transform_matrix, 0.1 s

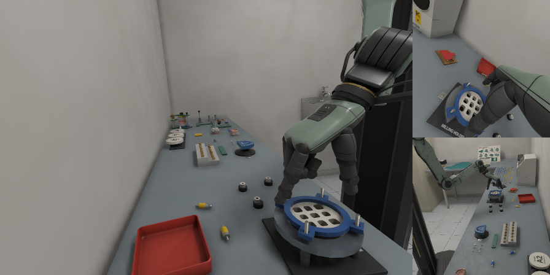R 615 163 116, 0 0 -100, 92 -40 0, 82, tips 20 -13 148, 21 123 149, 8 53 91, -13 48 80. Camera 929 355 317, -44 -86 -25, -88 48 -8
matrix: 0.396 0.918 -0.003 0.615 0.918 -0.396 -0.002 0.163 -0.003 -0.002 -1.000 0.116; gripper: 0.082; thumb: 0.020 -0.013 0.148; index: 0.021 0.123 0.149; middle: 0.008 0.053 0.091; ring: -0.013 0.048 0.080

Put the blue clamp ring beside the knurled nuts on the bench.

gripper: 0.093; thumb: 0.020 -0.013 0.147; index: 0.028 0.125 0.149; middle: 0.006 0.089 0.142
